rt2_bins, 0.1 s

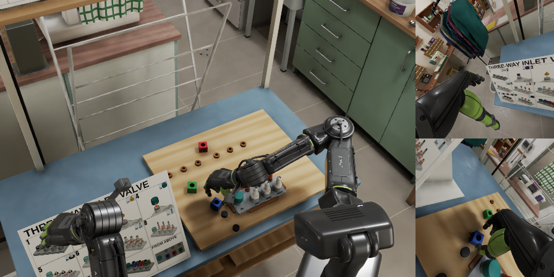R 415 -297 67, 2 -1 -100, 99 -16 2, 25, tips 15 19 125, 15 75 126, 6 43 74, -10 40 66, -22 39 59. L 567 163 371, 0 0 -100, -100 0 0, 96, tips 15 12 123, 21 -106 124, 4 -106 125, -13 -107 122, -28 -104 102. Base. Camera 112 527 1287, 26 -63 -73, -91 -42 3

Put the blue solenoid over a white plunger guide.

0 128 128 126 128 128 128 189 128 128 128 128 128 128 128 128 128 128 128 128 128 128 128 128 128 128 128 128 128 0 128 128 128 128 128 128 128 128 128 128 128 128 128 128 128 128 128 128
